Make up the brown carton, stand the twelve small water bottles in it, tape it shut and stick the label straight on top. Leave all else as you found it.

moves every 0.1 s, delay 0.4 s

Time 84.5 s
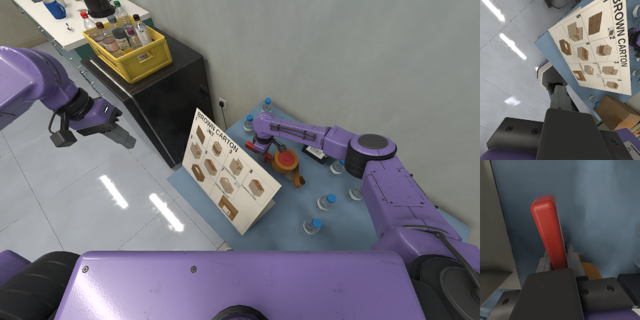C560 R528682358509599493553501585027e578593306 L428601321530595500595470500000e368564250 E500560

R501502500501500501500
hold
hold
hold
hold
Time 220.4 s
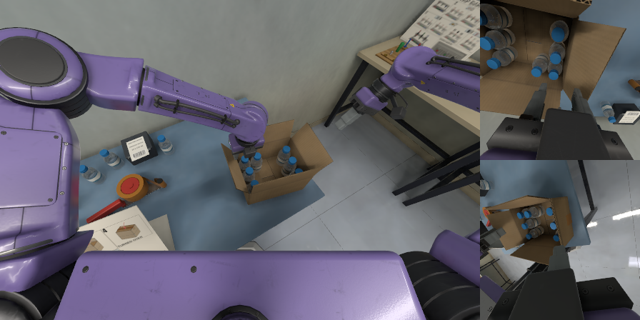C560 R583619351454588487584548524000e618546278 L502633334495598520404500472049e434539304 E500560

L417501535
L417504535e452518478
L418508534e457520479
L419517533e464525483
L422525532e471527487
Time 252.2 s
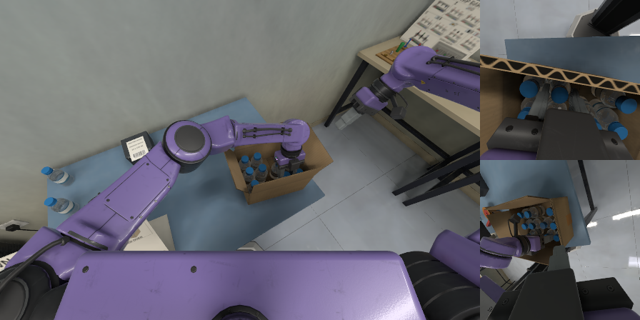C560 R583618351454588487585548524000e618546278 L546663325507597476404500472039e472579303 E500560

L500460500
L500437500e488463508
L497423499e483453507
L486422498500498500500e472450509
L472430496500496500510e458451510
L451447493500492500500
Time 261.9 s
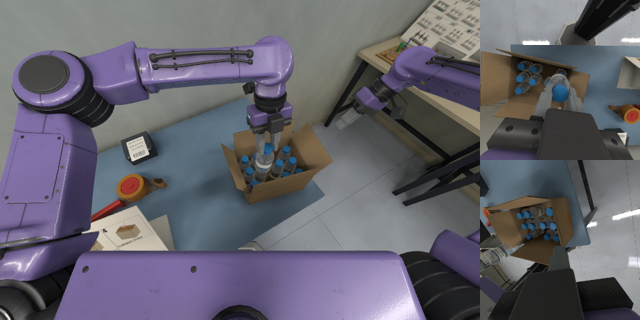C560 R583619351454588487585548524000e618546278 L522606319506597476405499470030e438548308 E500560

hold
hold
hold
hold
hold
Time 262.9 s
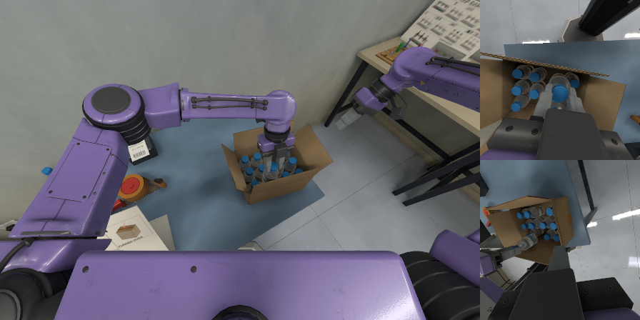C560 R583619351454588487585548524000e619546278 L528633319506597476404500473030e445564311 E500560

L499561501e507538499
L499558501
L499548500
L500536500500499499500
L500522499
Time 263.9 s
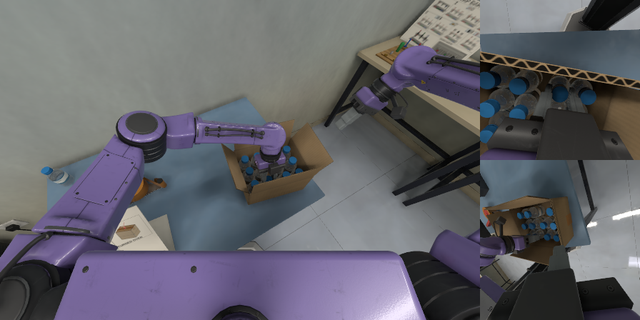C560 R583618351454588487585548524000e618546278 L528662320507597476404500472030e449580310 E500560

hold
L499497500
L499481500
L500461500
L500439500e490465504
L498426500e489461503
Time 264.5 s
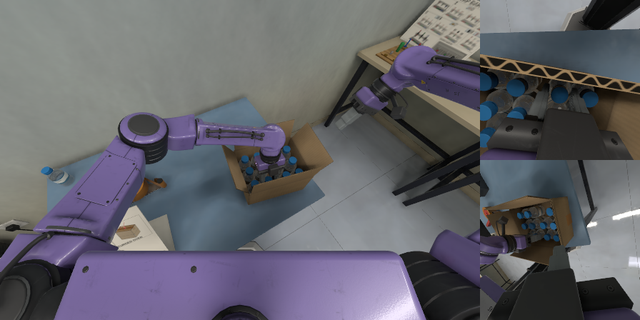C560 R583618351454588487585548524000e618546278 L528663319507597476404500472040e449580310 E500560

L489426500500499501500
L475435501501498501509
L454454502503495503500
L434473503504493504500e441472494
L419487504505491505500e431479489
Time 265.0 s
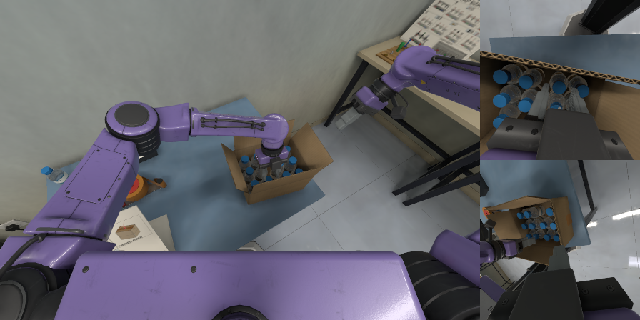C560 R583618351454588487584548524000e618546278 L528649320507597477404500472040e447572311 E500560

L411495505505490506500e425484483
L407498504506490506500e425488477
L406500504506490507500e426489471
L406500504506490507500e428492465
L406501504505490507500e431496460
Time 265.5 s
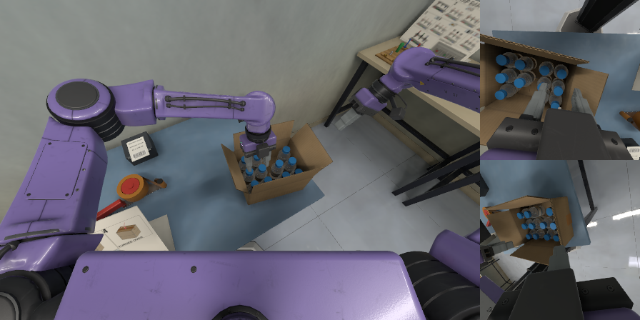C560 R583619351454588487584548524000e618546278 L509632321505598482406498465049e424559309 E500560

L406500504506490506500e434499454
L406501504506490506500e437503449
L405501504506490507500e441507445
L405501504506490507500e447510442
L406500504506489507500e451516439
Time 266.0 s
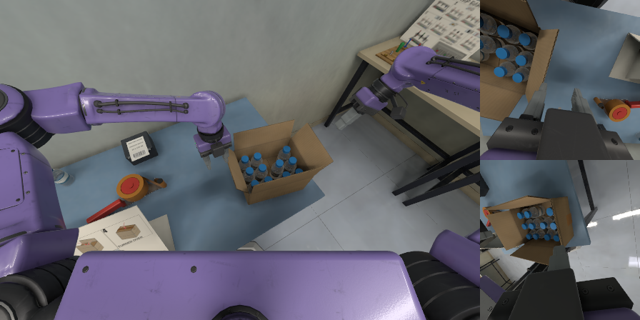C560 R583618351454588487584548524000e618546278 L479632323500599489411495454049e403556299 E500560

L406501504506489507500
L405501504506489507500
L405501504506490507500
L405501503506490507500
L405501503506490507500
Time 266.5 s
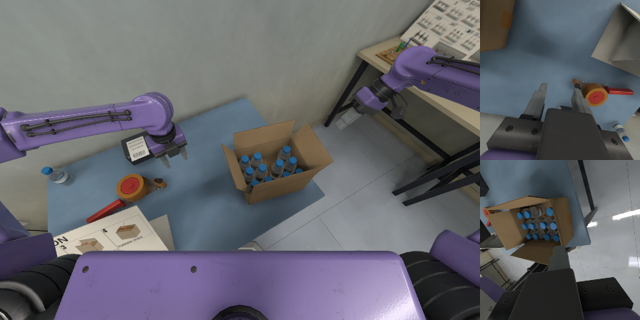C560 R583618351454588487584548524000e619546278 L445631325494600497418494443049e381558279 E500560

L405501503506489507500
L404501503506489507500
L405504504506489507500
L405507503506490507500
L406512503506490507500
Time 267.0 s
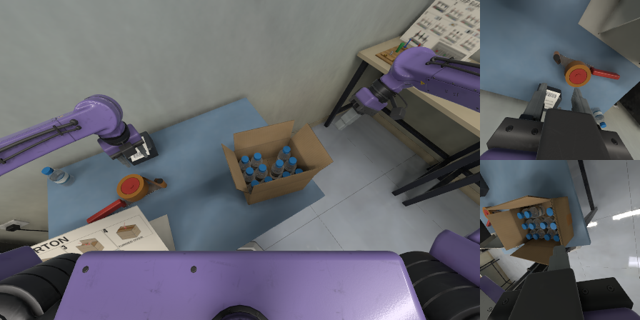C560 R583619351454588487584548524000e619546278 L407632327486599504428493431049e368568253 E500560

L406517503506490507500
L407522503506489507500
L408525503506489507500
L408527503506489507500
L408528503506490507500
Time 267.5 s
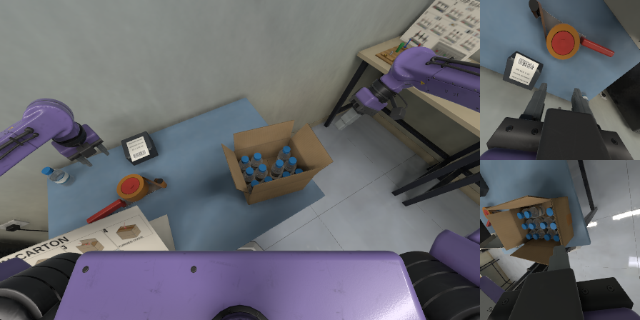C560 R583619351454588487585548524000e619546278 L377633328479597509437494422049e367573242 E500560

L408528503507490507500
L408529502507490507500
L408529502507490507500
L412527502507490507500
L433518502e507497534
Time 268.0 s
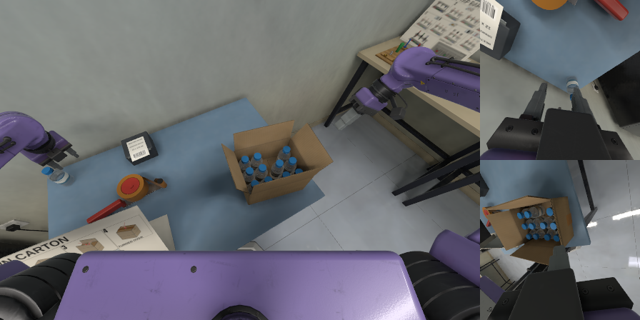C560 R583619351454588487585548524000e619546278 L344642330470595513449495414049e367574241 E500560

L458509501
hold
hold
hold
hold
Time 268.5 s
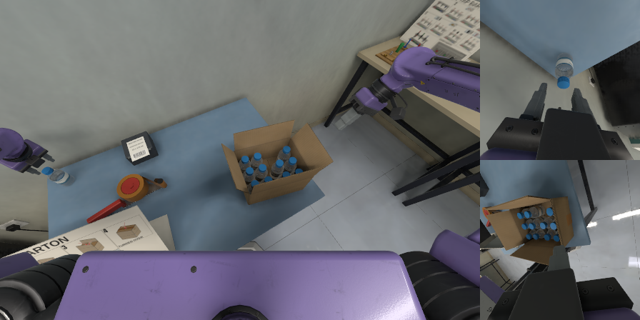C560 R583619351454588487585548524000e619546278 L310653331462591516461500408049e369571255 E500560

L499512501500500501500
L499523501
L499532501500500501500
L499535500
L499526500
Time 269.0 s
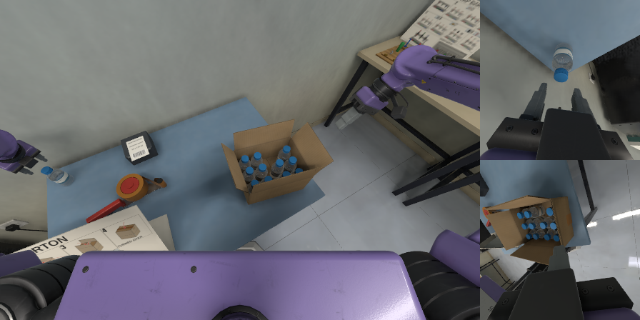C560 R583618351454588487585548524000e618546278 L307652331460590516462500408049e369571255 E500560

L500516500501500501469
L500507500
hold
L500501500500500500500
hold
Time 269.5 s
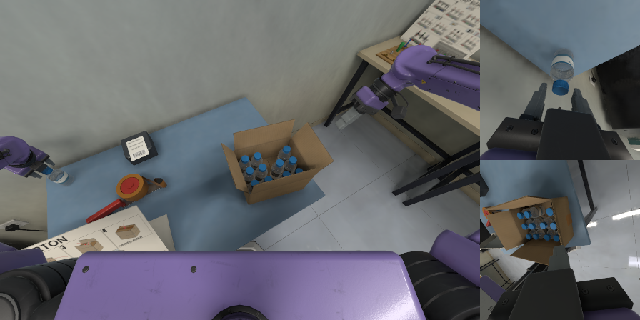C560 R583618351454588487585548524000e619546278 L307662331460590516462500408049e370573261 E500560

hold
L500500500
L500492500
L502481500
L509462501
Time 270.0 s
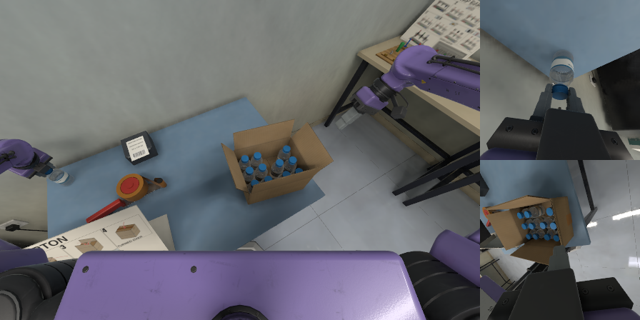C560 R583618351454588487585548524000e618546278 L307663332459590517462500408030e371573262 E500560

L521447502500501500500
L538437503500502500500
L552433504500503500500
L562433506501504500500e494510458
L567433507501504500500e496509468
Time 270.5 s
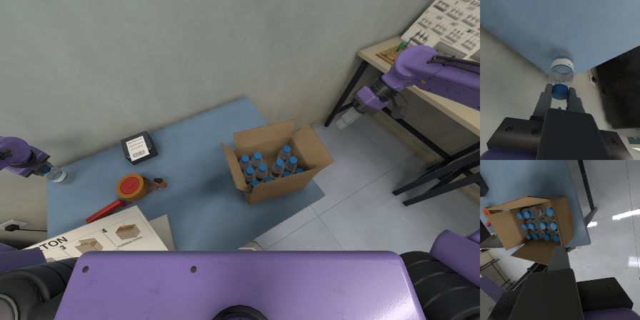C560 R583618350454588487585548524000e619546278 L308658331459590516462499408030e369571256 E500560

L569434507501504500500e498504479
L569434506500504501500
L569435506500505501500
L570435505
L570435506500505500500
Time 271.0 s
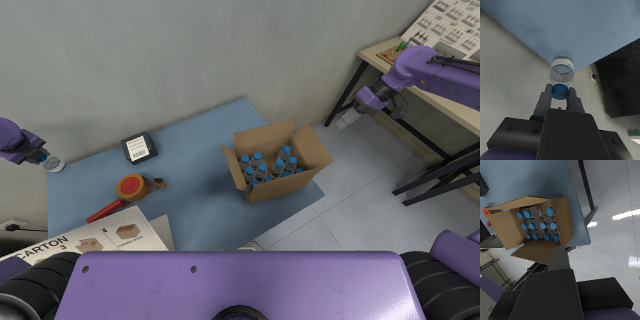C560 R583618351454588487585548524000e619546278 L325638333460590518459500409030e367574243 E500560

L571436506499504500500
L572439506499505500500
L574444506499505500500
L578453507500506500500
L582463507500507500500
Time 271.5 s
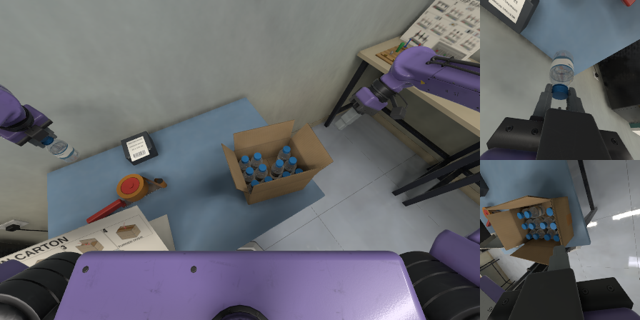C560 R583619351454588487585548524000e619546278 L350614335461590521454500411030e367573241 E500560

L587475508500509500500
L590485508500510500500
L593493508500510500500
L595498508500511500500
L596499508500511500500e527466548
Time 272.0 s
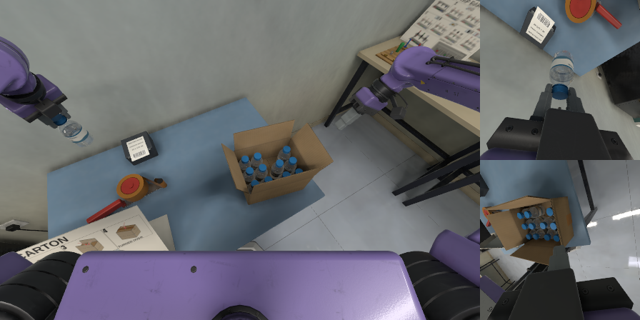C560 R583619351454588487585548524000e619546278 L377595338463590523448500414030e368565250 E500560

L597500507499511500500e534466552
L597501507499511500500e540468553
L597501507500511500500e547468553
L597501508500511499500e552471551
L597501508500511499500e558474549
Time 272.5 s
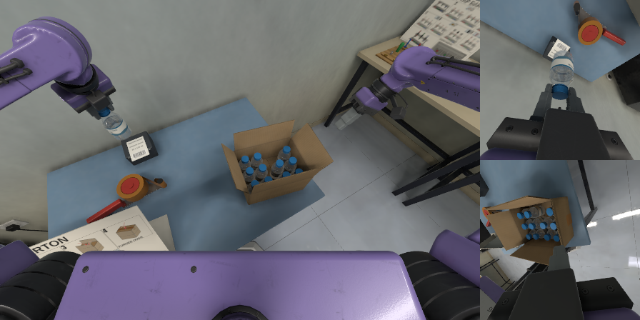C560 R583618351454588487585548524000e619546278 L414591342465590528437500423030e376551268 E500560

L597503507500511499500e563479547
L597504507500512500500e567484544
L597507507500513499500e570491541
L597509507500514499500e572498538
L597512507500515499500e573504534
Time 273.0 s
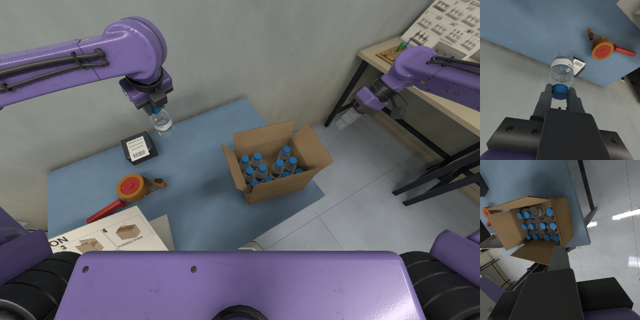C560 R583618351454588487585548524000e619546278 L445591345469590531428499431030e390541283 E500560

L597514507500516499500e574509529
L596516507500516499500e576514524
L596516507500516499500e577519519
L596516507500516499500e580523514
L596517507501516499500e580527508
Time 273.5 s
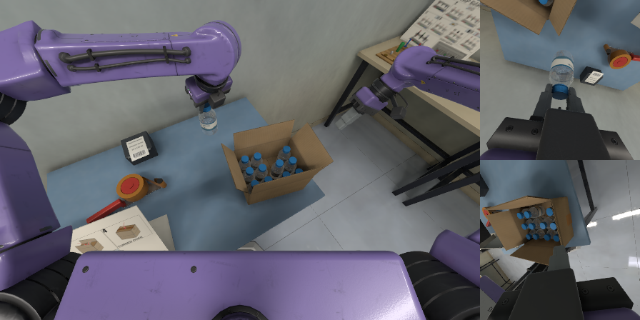C560 R583618351454588487585548524000e618546278 L480593348474590535418499443030e415538299 E500560

L590521506501516499500e576531503
L581529505501515499500
L560545503
L539562502
L520578501e522542502
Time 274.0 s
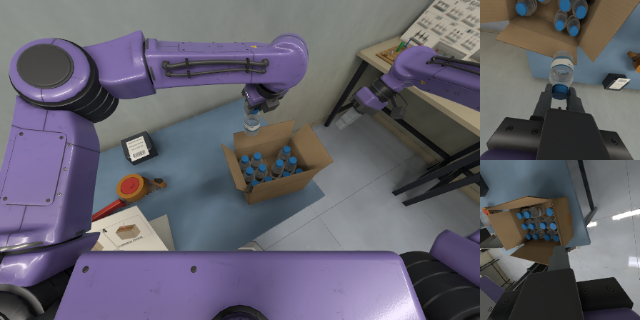C560 R583618351454588487585548524000e618546278 L518600352482590540408499461030e450546306 E500560

L509582500500502500500e514545503
L503565499e507537503
L501541498e504522501
hold
hold
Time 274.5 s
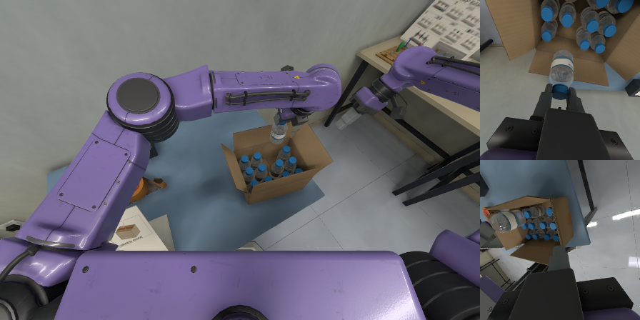C560 R583618351454588487585548524000e618546278 L536619353487590542404499471030e464560306 E500560

hold
hold
L500518500
L500536500500500499500
Re500500500 L500553499e506528498
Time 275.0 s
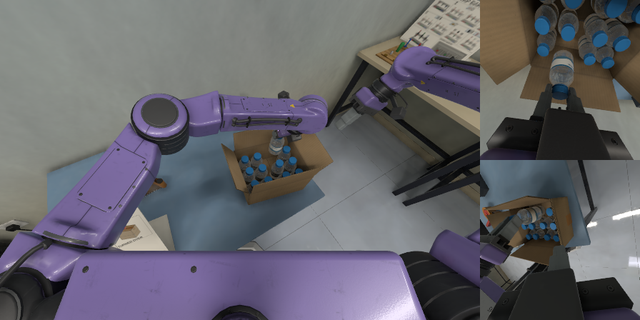C560 R583618351454588487585548524000e618546278 L537632353487590542404499472030e465565306 E500560

L500559499e506532497
L500559498e507534495
L500556498e510534494
L500547498
L500535499
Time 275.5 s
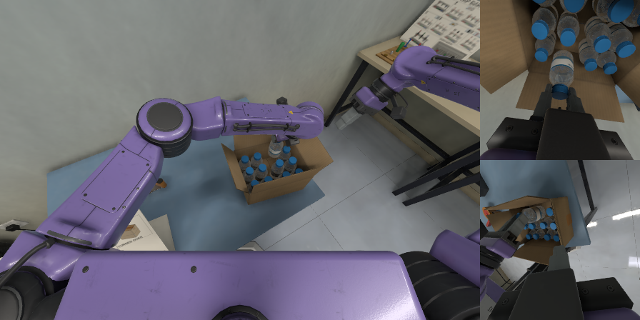C560 R583618351454588487585548524000e618546278 L537640353487590542404499472030e466569306 E500560

L500521499
L500511500500500500510
L500504499500500500509
L500501499
hold
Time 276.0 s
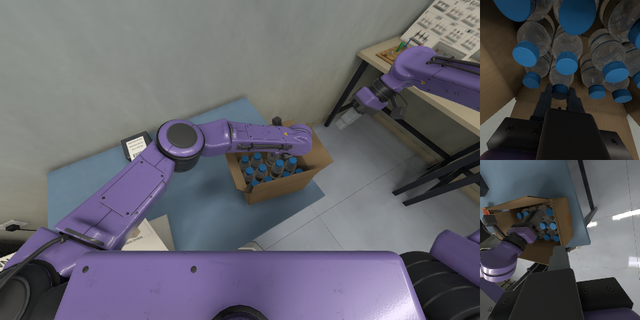C560 R583618351454588487585548524000e618546278 L537659352488590542404500472030e469580304 E500560

hold
hold
L500497500
R501500502500501501500 L500481500
R503499504500502501540 L500461500
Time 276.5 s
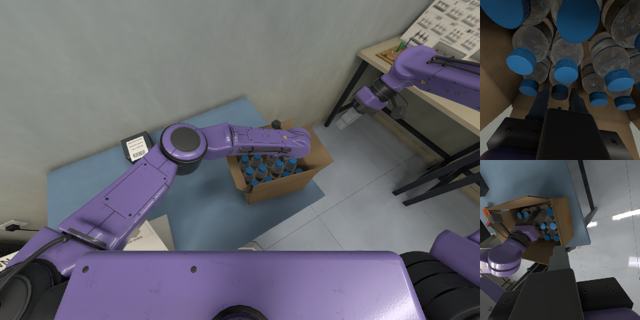C560 R583618351454588487585548524000e618546278 L537662352488590542404500472039e470582303 E500560

R505499506500503501540 L500438500e488466509
R505499507500503501540 L498425500500499499500e484459509
R505499508500504501540 L493426498498497497500e477459509
R505499508500504501539 L487435496495493494461e472464509
R505499508500504501500 L484452494491486488500
R506499508 L482468492488480483500
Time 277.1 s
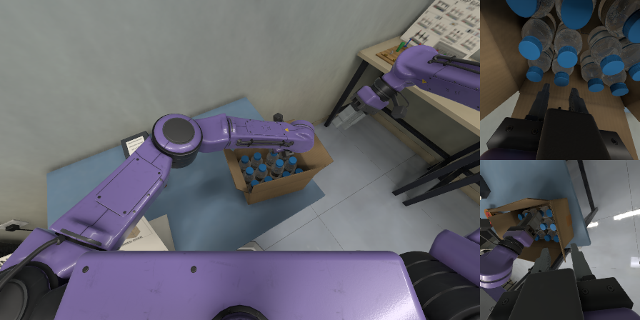C560 R584618352453587488584548523053e618546278 L537651352488590542404500472039e468576305 E500560

R506499508500503501500 L482479492485475479500
R506499508500503501500 L480486491484473477500
R505499508500504501500 L479488491483472476500e450500507
R505499508500504500500 L478490490482472476500e448503505
R505499508500504500500 L477490490482472476500e444507502
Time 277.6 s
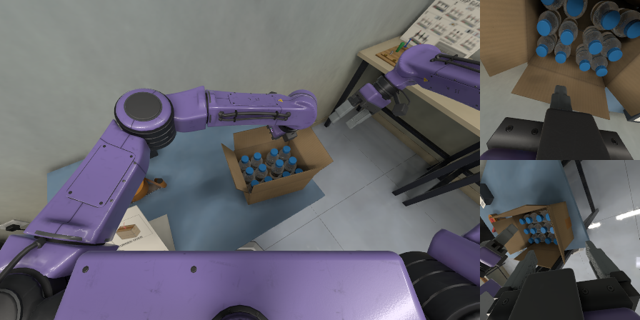C560 R587618355451587490585550519094e617547280 L532631350496595532411510456000e455563309 E500560

R505499508500504501500 L477491491482472476500e443510499
R506499508 L477490491483471476500
R506499507500503501500 L477490492483471476500
R506499507500503501500 L477490492483472476500
R506499507500504501500 L477489492483472476500
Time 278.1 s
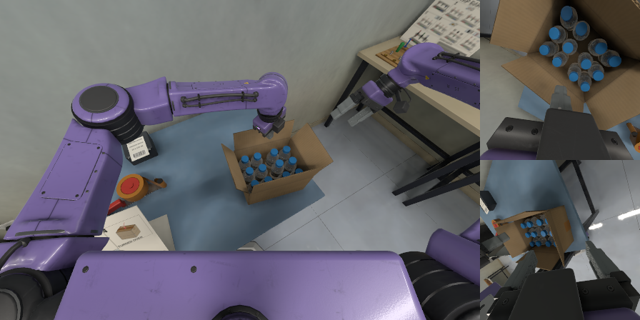C560 R588618358450586492585550515094e617547281 L525627347515598515434521428000e441563311 E500560

R506499508500504501500 L477488493483473476500e445517483
R506499508500504501500 L477488493483472476500
R506499508500504501500 L477488494483472476500
R505499508 L478489495483474477500
R504499506 L484491496487481482500
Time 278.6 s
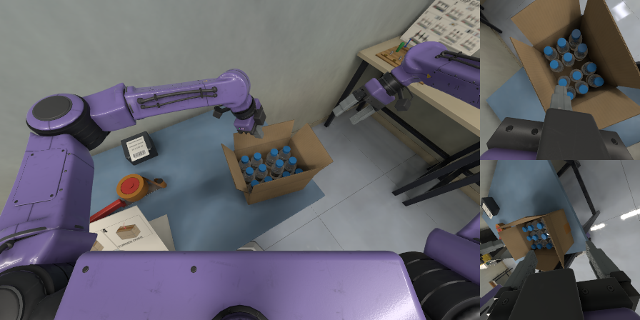C560 R591618360449586494585552511094e616548283 L517623344541591505470518406000e420567308 E500560

R503499503500501500500 L490494498492488489500
hold
hold
R501500500
hold
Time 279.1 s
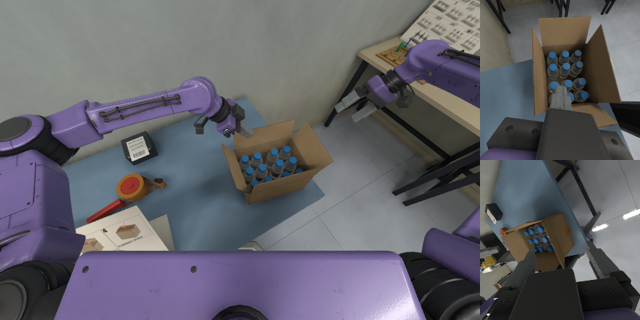C560 R593617363448585496585553508094e615549284 L510619343564577505505502400000e402572301 E500560

B499500501
B491500511
B476499528
R498499499 B460498547
R496496495 L496497494 B451498555
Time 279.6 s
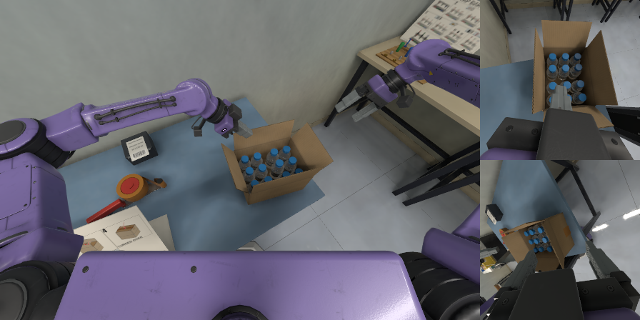C560 R593617363448585496585553507094e615550285 L509619342565575505509500400000e399573299 E500560

B451498554
B459499545
B475500528
L504503506
R505505506 L505503507
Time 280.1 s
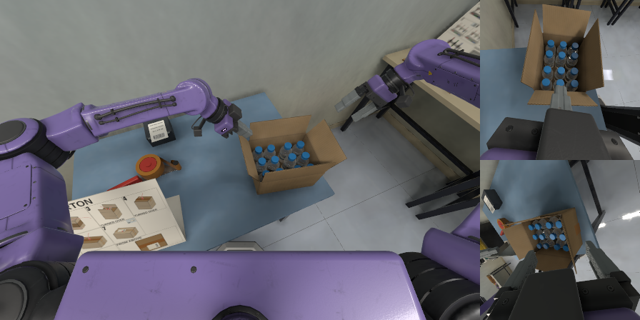C560 R593617364448585496585553507094e616550285 L509619342565575505508500400000e401573303 E500560

hold
L500500500
hold
hold
R500500500
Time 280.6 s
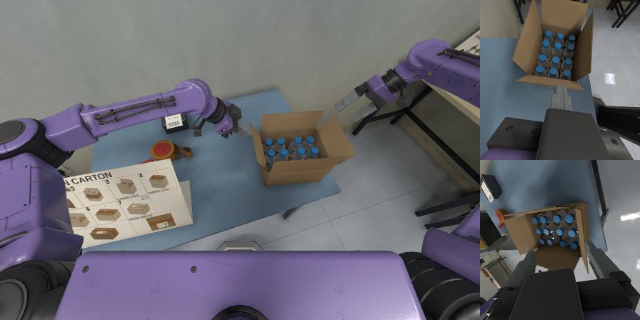C560 R593618363448585496585553507094e614549284 L509619342565576505508500400000e398573298 E500560

hold
hold
hold
hold
hold
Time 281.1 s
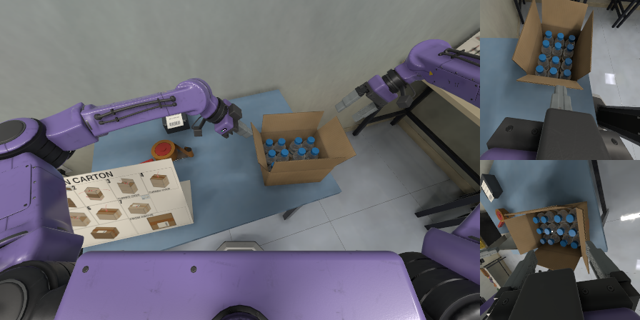C560 R593617364448585496585553507094e615550285 L509619342565575505508500400000e399573299 E500560

hold
hold
R502507500 L502516500
R503514499 L503532499
R504521498 L504548498
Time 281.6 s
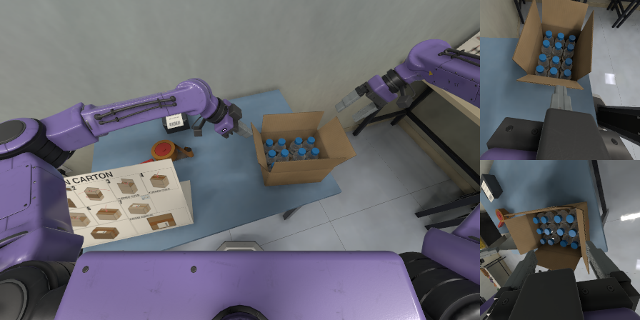C560 R593617364448585496585553507094e615550285 L509619342565575505508500400000e399573299 E500560

R505524499 L505554499e508527502
R506525499 L505557499
R506524499 L505554499
R504518499 L503541499
hold
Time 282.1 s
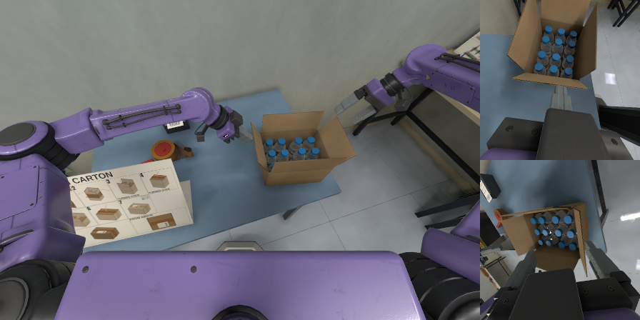C560 R594622363448585496585553507094e615551286 L510629342565576505508500400000e401577300 E500560

hold
hold
L500501500
hold
R499502500 L501500500
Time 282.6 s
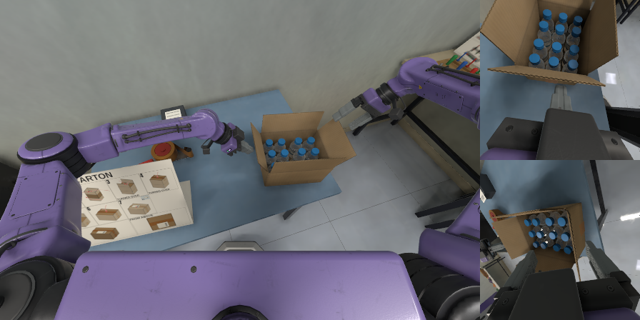C560 R595628363447585496585553507094e615554286 L511644342565575505508500400000e403584300 E500560

R492511499 L503498500
R484521498 L506496500
R478522497499500499500 L508495501
R475517496 L511494501
R474507497500500494500 L517490502500500503500
R471500496501500489500 L524486502500501506500e526488515
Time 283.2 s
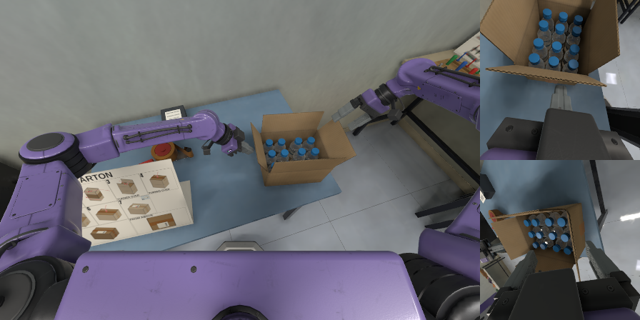C560 R594629363448585496585553507094e615554287 L512644342565575505508500400000e403584300 E500560

R469498496502500484500 L531485503499501509500e536483519
R468499496502500481500 L536487503499500511500e544483520
R467502496502500480500 L540493504499500512500e551485519
R467505496502500479500e472472511 L542499504499500512500
R466510496502500479500 L543507505500500511500
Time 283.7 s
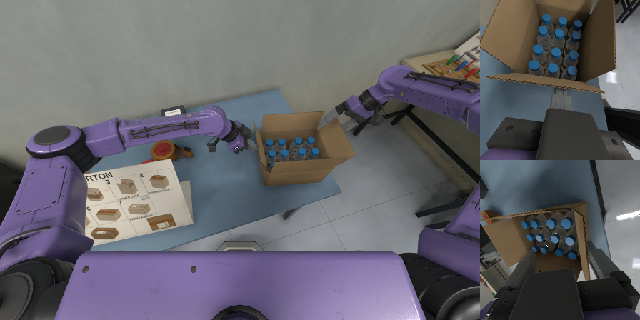C560 R585634362453588495588547507094e613553287 L517641342563577505508500400000e407582303 E500560

R466514496502500479500 L541515504500500509500
R465517495501500484500 L537524504
R465520495501500489500 L532530503
R467524496501500493500 L524534502
R469529496500500495500 L517534502
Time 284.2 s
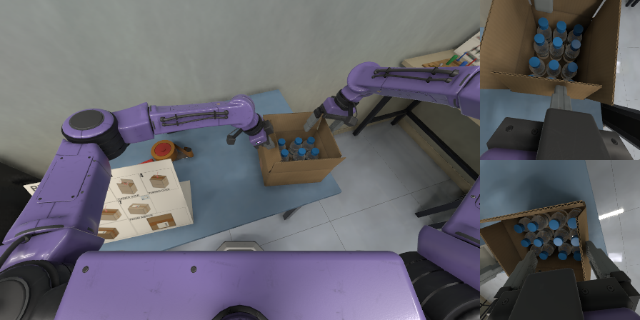C560 R573636360477597498597523508094e605542290 L532639344551586503507499400000e425577310 E500560

R474533497500500495500 L509528501e513518497
R478535497500500495500 L503522500
R484536498500500494500 L499516500
R489534498501500494500 L496509499
R493526499501500495500 L487491498
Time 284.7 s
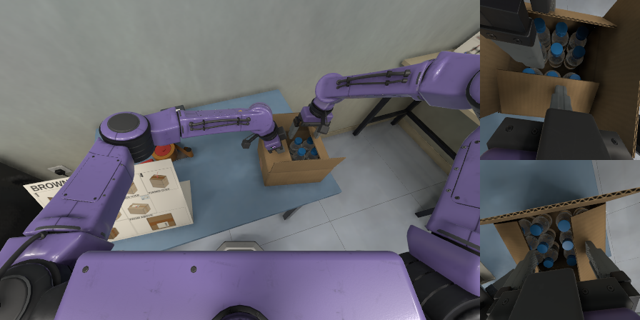C560 R562644359492600499599508508094e592538297 L542650346548588504508500400000e440580311 E500560

L480469496
L479451491500500501500e470469503
L485440484e476464503
L494439475499500502500e483463502
L501443467499500503500e491461500
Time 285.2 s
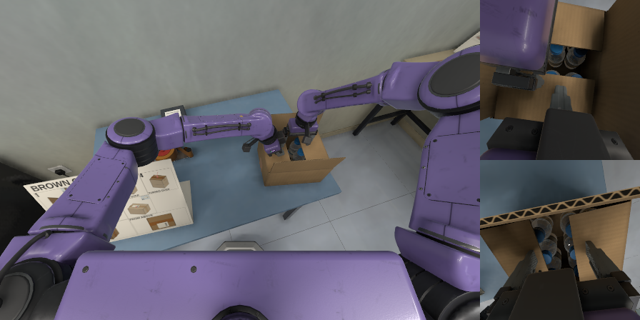C560 R557656358500600500600500509094e581542303 L540652345548588504508500400000e439582310 E500560

L507453458e496464499
L511465450499500503500e503469499
L513478442e508474499
L514492439499500503500e512480499
L511513453
